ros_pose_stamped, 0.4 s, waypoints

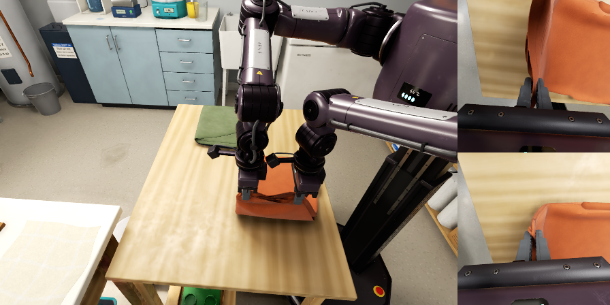R 488 -157 966, 1 0 -100, -56 -83 0, 6. L 372 -77 965, 0 1 -100, -56 -83 -1, 7. Base. Camera 740 181 1505, -37 -64 -68, -87 50 1
right_pose: {position: {x: 0.4882, y: -0.1567, z: 0.9662}, orientation: {x: -0.957, y: 0.291, z: -0.002, w: 0.001}}
right_gripper: {position: 0.0065}
left_pose: {position: {x: 0.3725, y: -0.0769, z: 0.9650}, orientation: {x: -0.957, y: 0.290, z: 0.004, w: 0.004}}
left_gripper: {position: 0.0074}
base: {forward: 0.0000, left: 0.0000, turn_left: 0.000}

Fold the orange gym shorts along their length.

right_pose: {position: {x: 0.4888, y: -0.1551, z: 0.9661}, orientation: {x: -0.957, y: 0.291, z: -0.003, w: 0.001}}
right_gripper: {position: 0.0051}
left_pose: {position: {x: 0.3724, y: -0.0749, z: 0.9656}, orientation: {x: -0.957, y: 0.290, z: 0.004, w: 0.004}}
left_gripper: {position: 0.0055}
